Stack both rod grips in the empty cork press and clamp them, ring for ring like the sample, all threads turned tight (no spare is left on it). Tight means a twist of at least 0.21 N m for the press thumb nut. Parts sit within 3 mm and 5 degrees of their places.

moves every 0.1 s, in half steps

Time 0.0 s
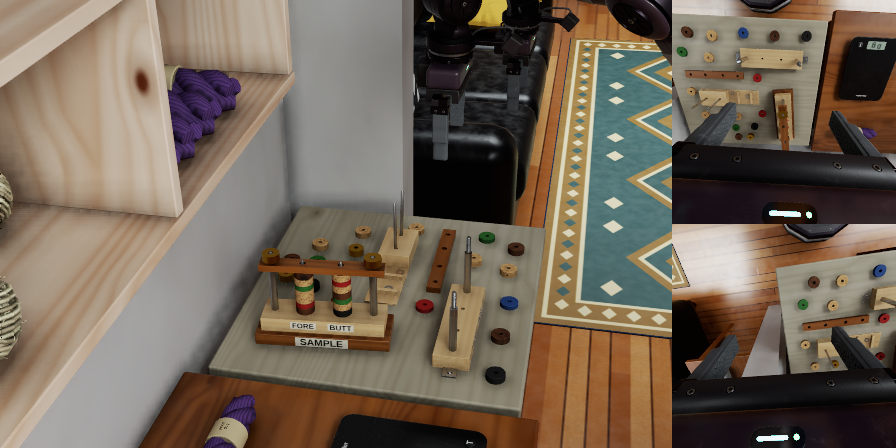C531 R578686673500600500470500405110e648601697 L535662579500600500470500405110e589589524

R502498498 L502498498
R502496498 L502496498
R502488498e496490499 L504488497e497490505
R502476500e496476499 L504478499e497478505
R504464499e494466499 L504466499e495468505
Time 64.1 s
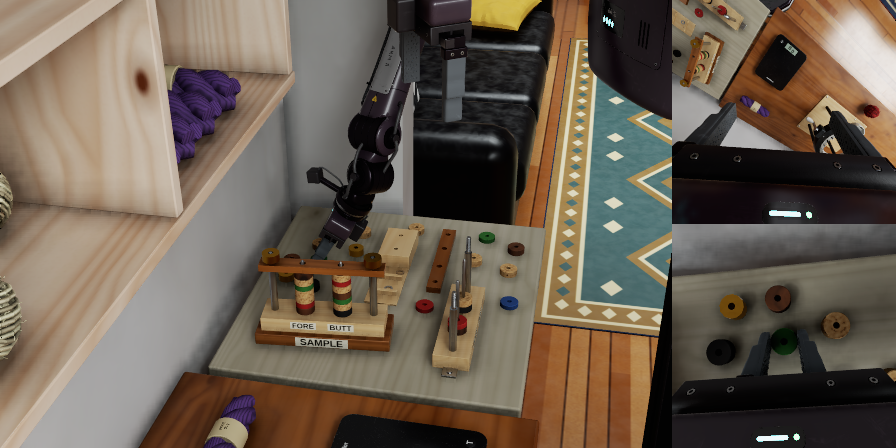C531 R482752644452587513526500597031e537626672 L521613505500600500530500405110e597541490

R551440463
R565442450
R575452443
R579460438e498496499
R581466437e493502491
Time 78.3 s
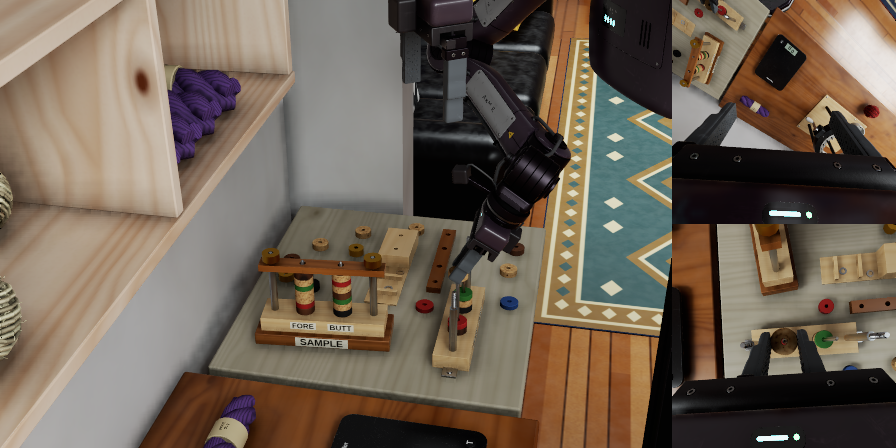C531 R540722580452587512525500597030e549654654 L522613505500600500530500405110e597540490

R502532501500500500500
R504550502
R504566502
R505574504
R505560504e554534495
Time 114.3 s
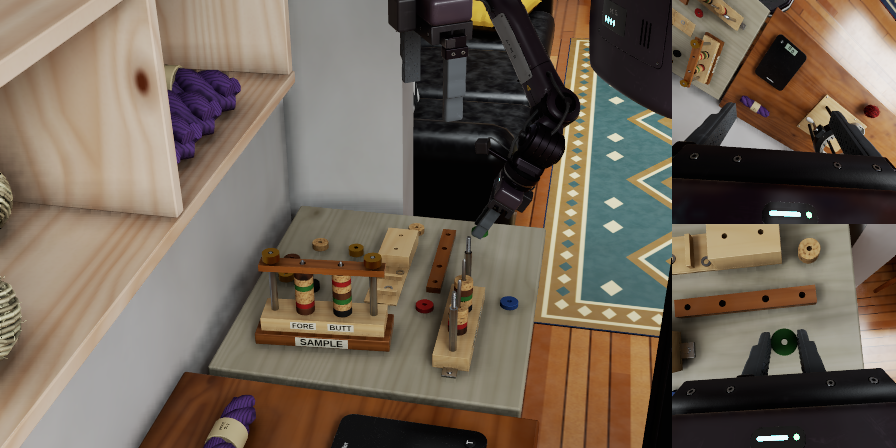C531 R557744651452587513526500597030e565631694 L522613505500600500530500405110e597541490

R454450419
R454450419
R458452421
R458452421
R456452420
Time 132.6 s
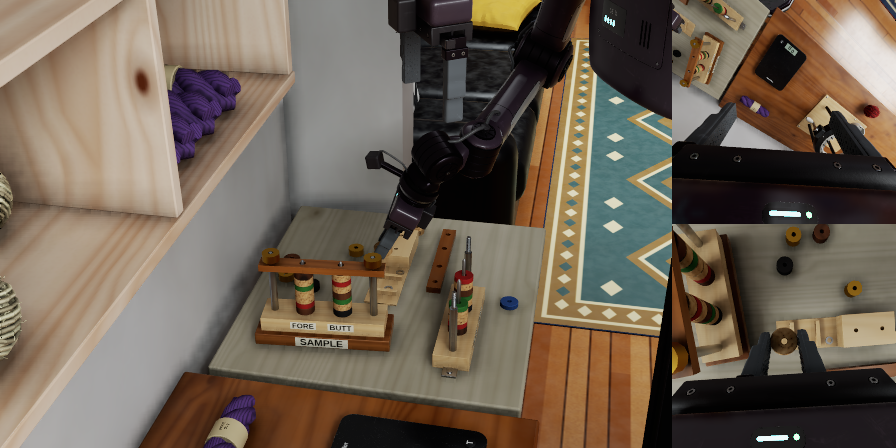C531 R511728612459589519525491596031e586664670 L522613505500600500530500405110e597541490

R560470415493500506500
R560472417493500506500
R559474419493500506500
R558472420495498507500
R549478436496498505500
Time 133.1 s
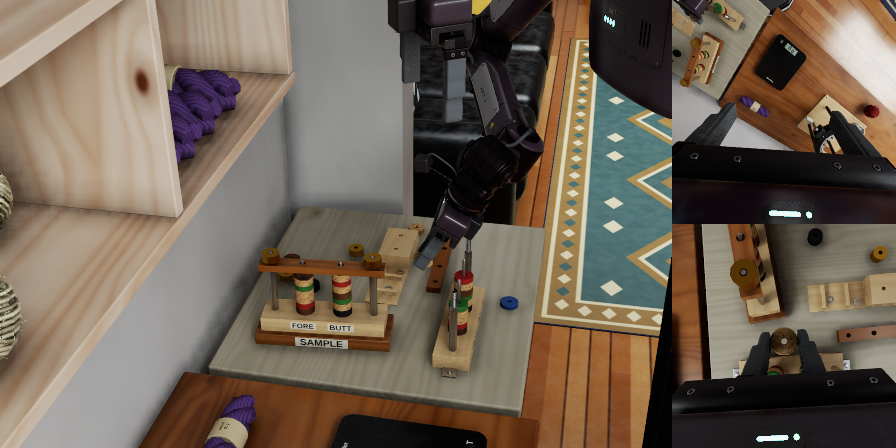C531 R528720589453587514526499597031e557655664 L522613505500600500530500405110e597541490

R534484456
R520490474
hold
R503498499499500502500
hold
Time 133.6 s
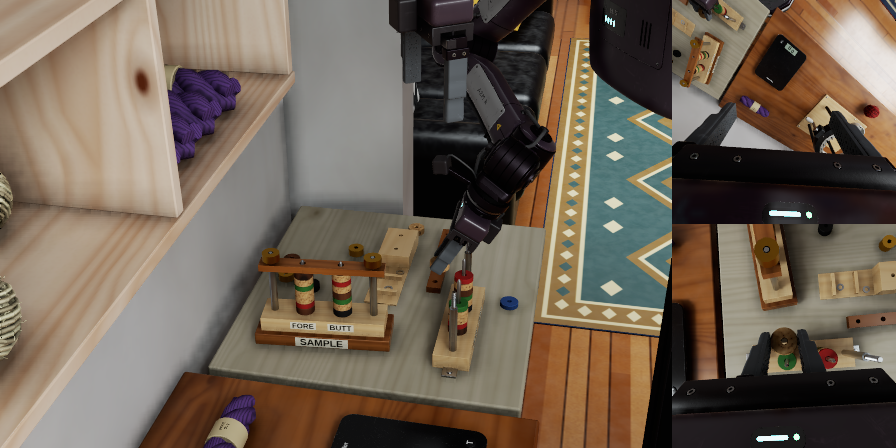C531 R532718583452587513526500597031e551654659 L522613505500600500530500405110e597541490

hold
R518506494
R534512491
R540512489
R535512489
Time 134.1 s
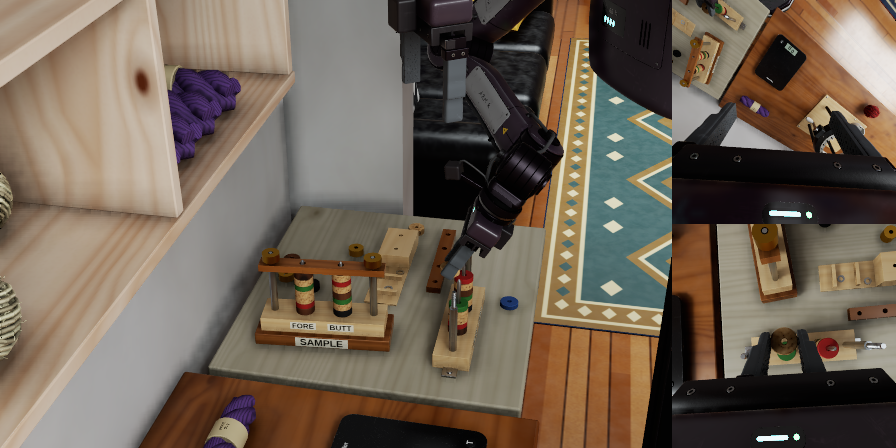C531 R536720581451586513526500597031e549654656 L522613505500600500530500405110e597541490

R524514495
R509518499
R504524502
R502530501
R502536501
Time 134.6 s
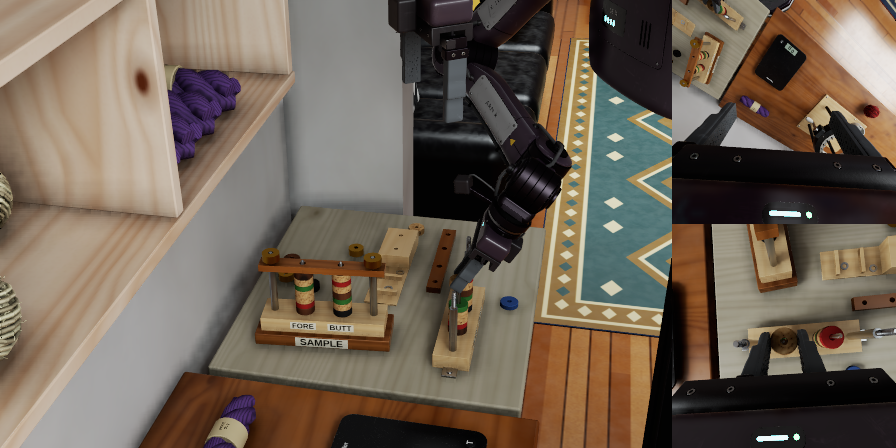C531 R540726580451586513526500597031e552656654 L522613505500600500530500405110e597541490

R502540501
R502532501
R504522502
R502510501
hold
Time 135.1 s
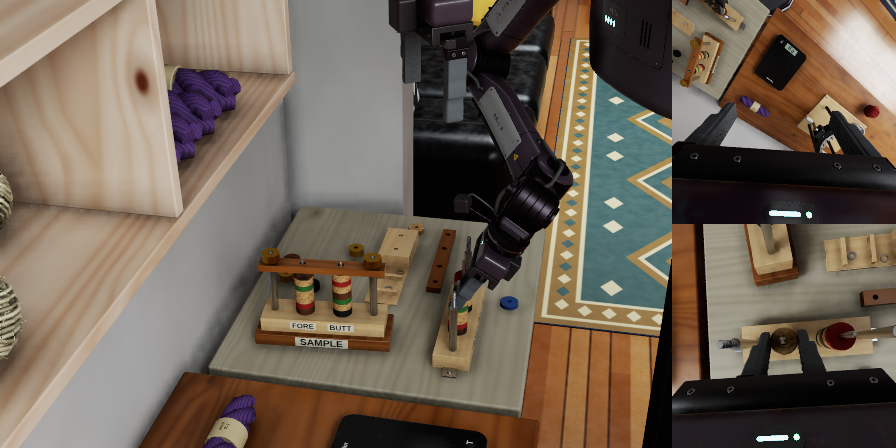C531 R540734580451586513526500597031e557660654 L522613505500600500530500405110e597541490

hold
R502500501500500500515
hold
hold
hold
hold
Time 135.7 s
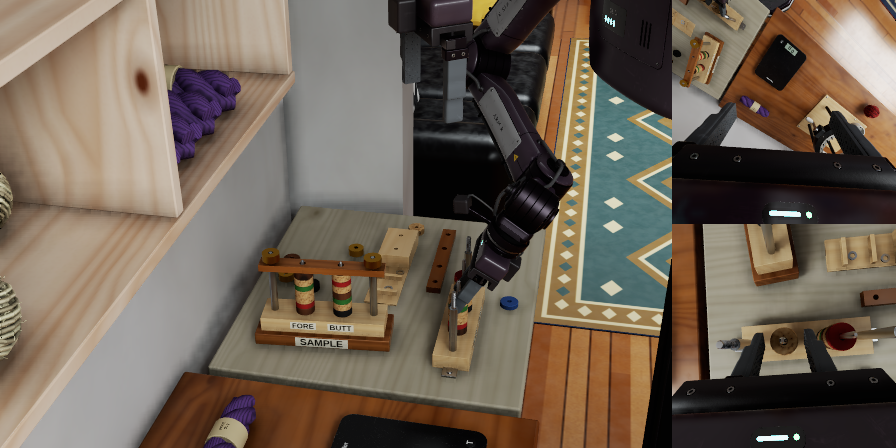C531 R540734580451586513525500597046e557660654 L522613505500600500530500405110e597541490

hold
R504484502
R503460503
R499438517500498500500e462470512
R496424540500494500500
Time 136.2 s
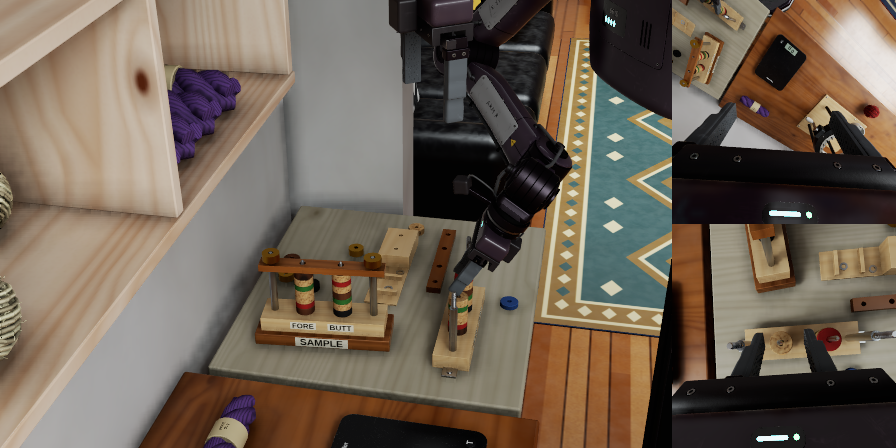C531 R540725583451587512524500597046e552656655 L522613505500600500530500405110e597541490

R494434565500488500500
R492460590500480500500
R493486597500478500500
R495496593500480500500
R493500586501482503500e601456611
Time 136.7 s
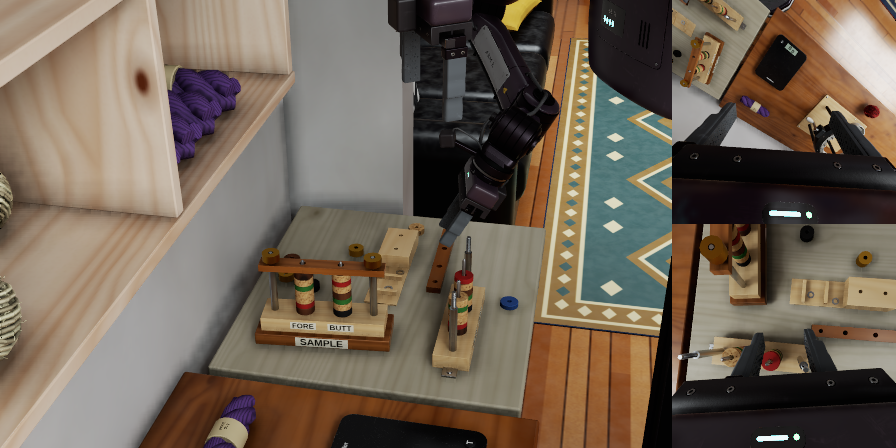C531 R537717603451587504509501600046e559643682 L522613505500600500530500405110e597541490

R491502592501480503500e588420603
R491502598499478502500e562390590
R494502604500476500500
R493502603501476498500
R492504605500478500500
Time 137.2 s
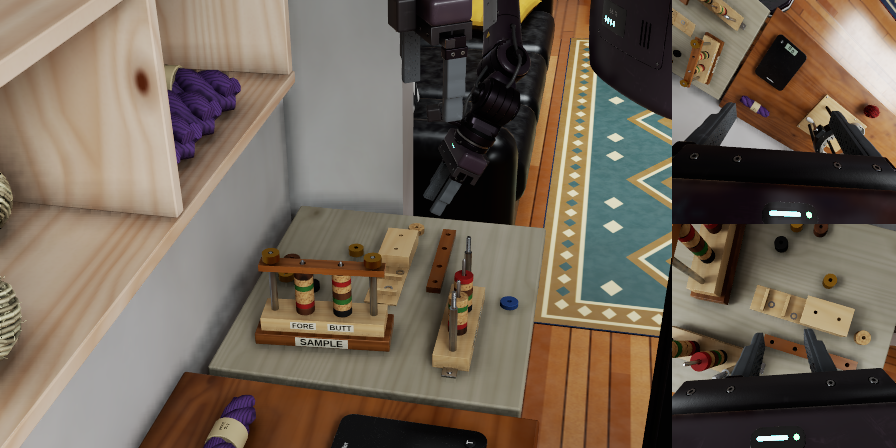C531 R533718634450587493486500599046e571613703 L522613505500600500530500405110e597541490

R492508605500478500500
R494520600500476500500
R493536593500476500500
R495558583500476500500
R494574574500476500500
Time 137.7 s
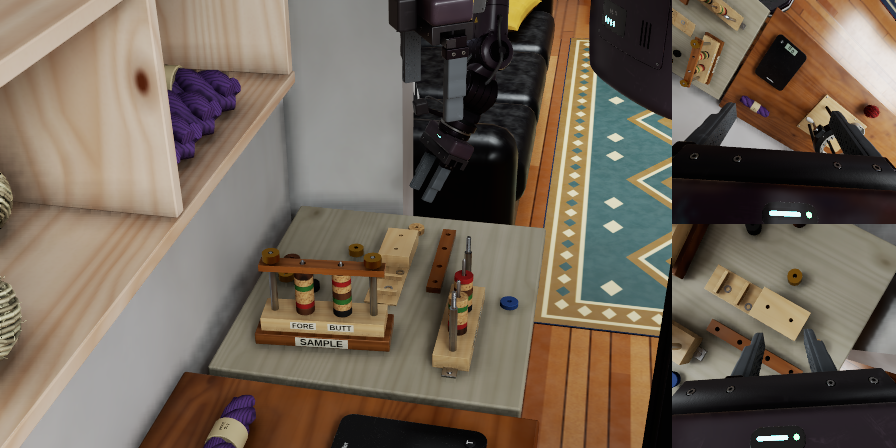C531 R531729659454587482464500593046e571599704 L522613505500600500530500405110e597541490

R497580562500478500500
R499578554500478500500
R500562541500484500500
R500542526500490500500
R502520512502494501500
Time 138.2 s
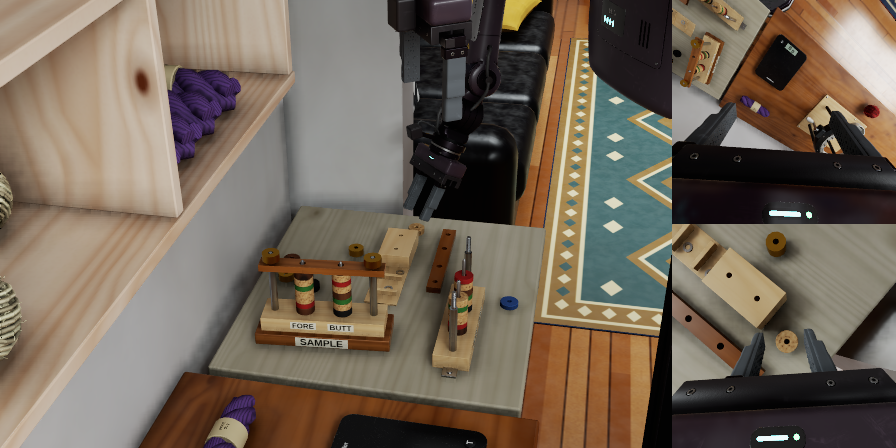C531 R530745671457587474450501587046e573612703 L522613505500600500530500405110e597541490

R501504503
hold
hold
R501518498
R501540498
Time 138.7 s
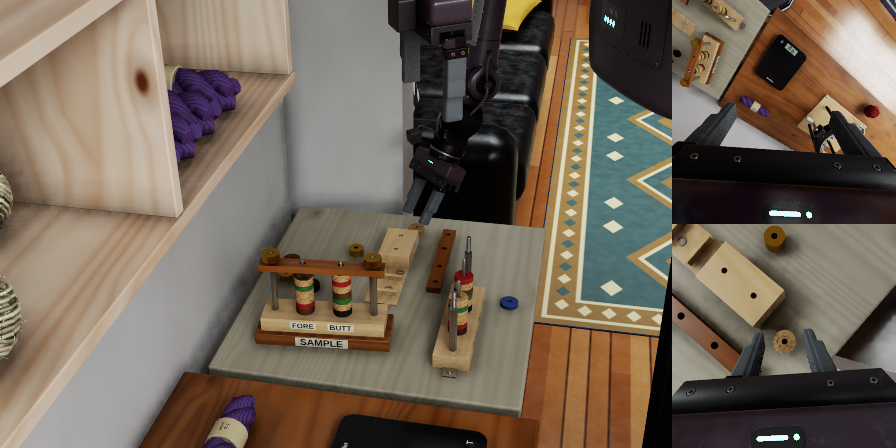C531 R530749671457587475449500586046e573614703 L522613505500600500530500405110e597541490

R501540498
R500528500
R503514499
hold
hold
hold
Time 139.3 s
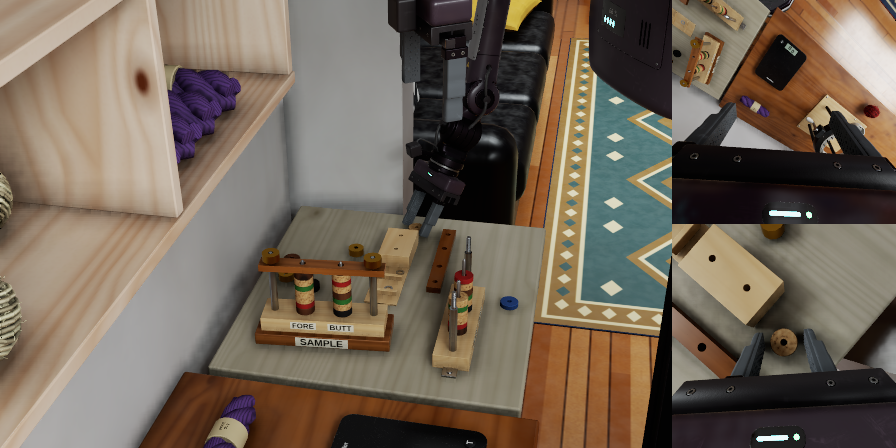C531 R530755671457587475449500586046e574621702 L522613505500600500530500405110e597541490

R503498499499500502460
R503498499499500502460
R503498499500500500460
hold
hold
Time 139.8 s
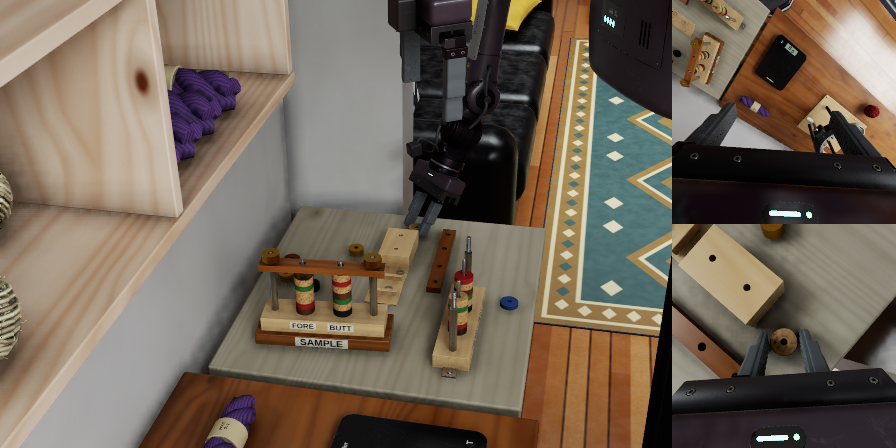C531 R530755671457586474449500586031e574621702 L522613505500600500530500405110e597541490

R501498498500500500464
hold
R503498499
R503494499500502500500
R503476497500506500500
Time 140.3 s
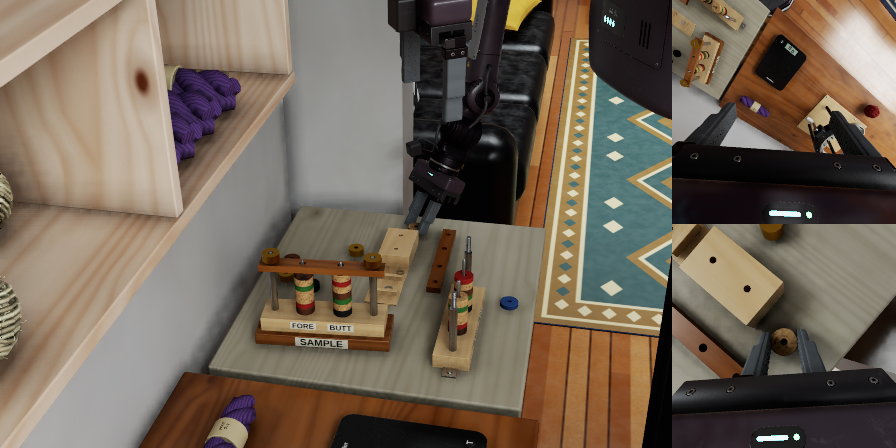C531 R530754671457587475450500587031e574621702 L522613505500600500530500405110e597541490

R501454492500512500500
R497438471500518500500
R495432446500522500500
R493440425500524500500
R491450415499522502500
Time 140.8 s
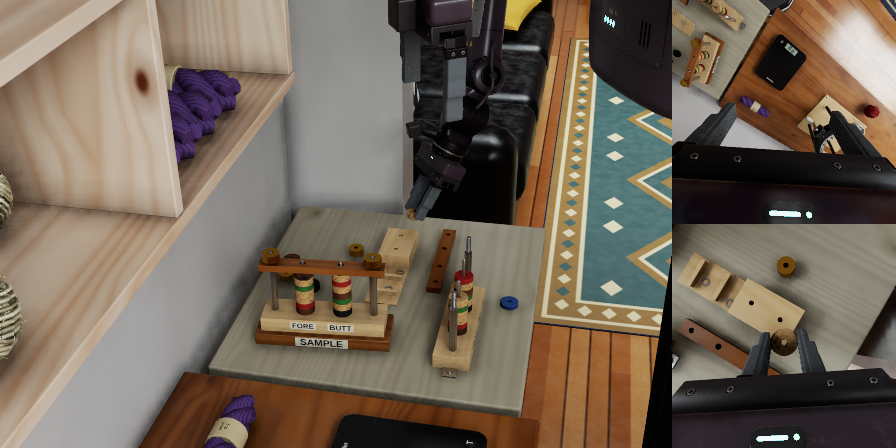C531 R528738658453587483468500595031e572610704 L522613505500600500530500405110e597541490

R493456410500522500500
R493456410500522500500
R495458411500522500500
R495458411500522500500
R496456409500522500500
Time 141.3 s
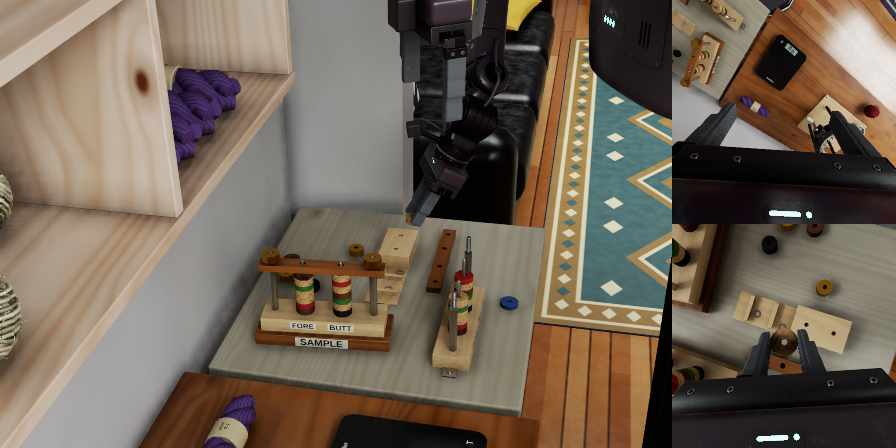C531 R526728636451587492486501599031e571617702 L522613505500600500530500405110e597541490

R499458410500524500500
R508464410502524501500
R521470411502524501500
R535480419499522502500
R544488428499520502500
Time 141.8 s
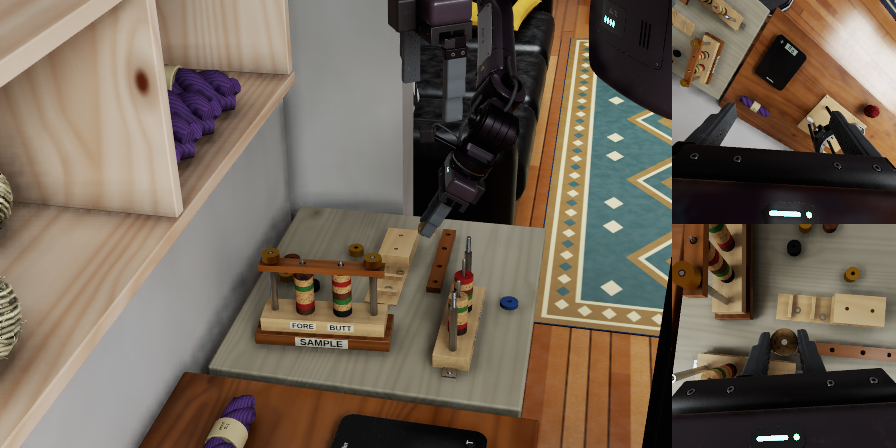C531 R531719611450587504510501599031e569636693 L522613505500600500530500405110e597541490

R552494435500520500500
R558498436500520500500
R555500443502516501500
R542500459503512499500
R530500476501508498500
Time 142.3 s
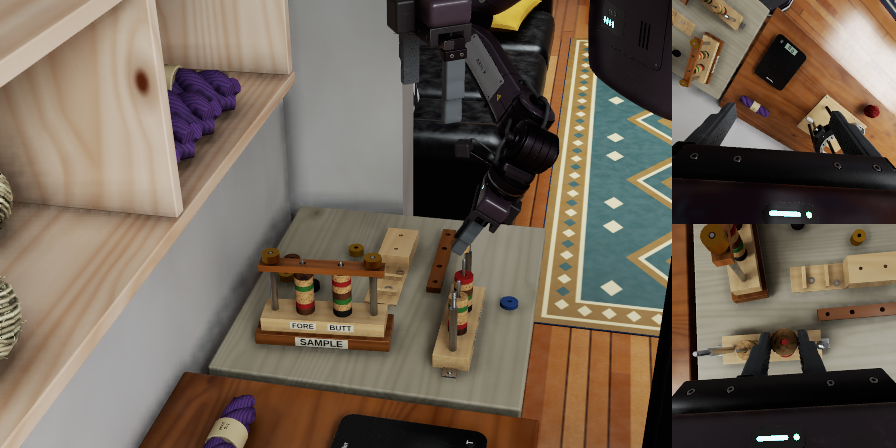C531 R543718596452587513525500597031e552645674 L521613505500600500530500405110e597541490

hold
hold
hold
hold
hold
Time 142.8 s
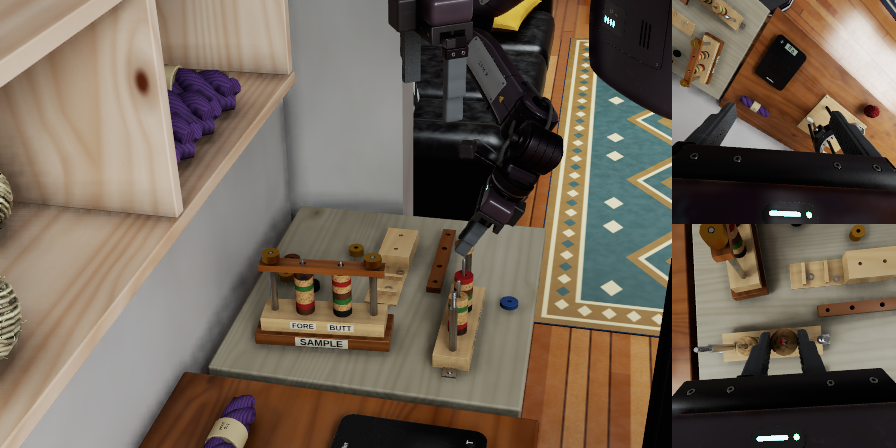C531 R544718596452587513526500597031e551646672 L522613505500600500530500405110e597541490

hold
hold
R504500502
hold
hold
hold
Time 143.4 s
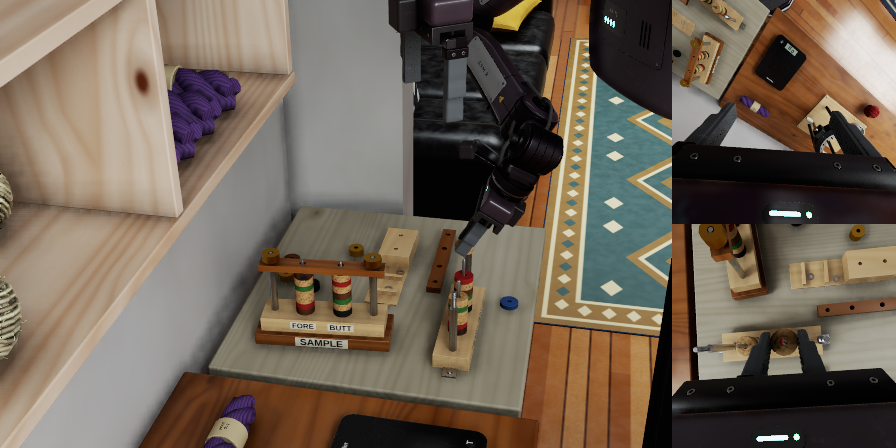C531 R544719596452587513526500597031e551646672 L522613505500600500530500405110e597541490

R503508499
R503518497
R505520498
R504520500
R504528502
